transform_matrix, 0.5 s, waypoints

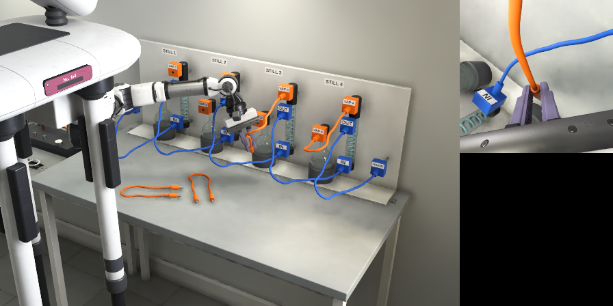R 767 -208 134, 2 -40 -92, -68 67 -30, 14. Base. Camera -814 -1066 999, 77 46 -44, 51 -86 1
matrix: -0.735 -0.678 0.020 0.767 -0.628 0.669 -0.396 -0.208 0.255 -0.304 -0.918 0.134; gripper: 0.014
base: 0.000 0.000 0.000

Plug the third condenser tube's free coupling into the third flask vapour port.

matrix: -0.813 -0.578 0.074 0.763 -0.575 0.774 -0.267 -0.206 0.097 -0.259 -0.961 0.153; gripper: 0.000
